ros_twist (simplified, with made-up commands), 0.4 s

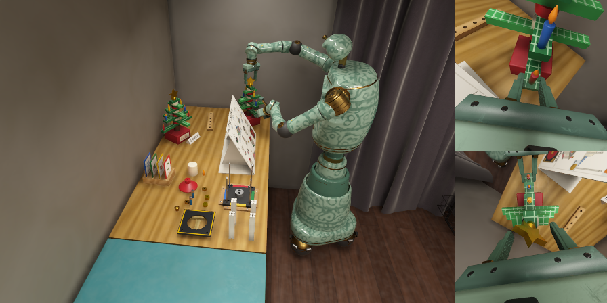R 607 -229 1102, 1 1 -100, 56 83 1, 75. L 525 -149 892, 55 -54 -64, -70 -71 -1, 29. Base. Camera 164 1825 1954, 23 -79 -56, -96 -28 0

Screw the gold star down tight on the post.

right_twist: {linear: {x: -0.001, y: -0.001, z: 0.000}, angular: {x: 0.01, y: 0.00, z: 0.74}}
right_gripper: {position: 0.000}
left_twist: {linear: {x: 0.000, y: 0.000, z: 0.000}, angular: {x: 0.00, y: 0.00, z: 0.00}}
left_gripper: {position: 0.019}
cmd_vel: {linear: {x: 0.000, y: 0.000}, angular: {z: 0.000}}
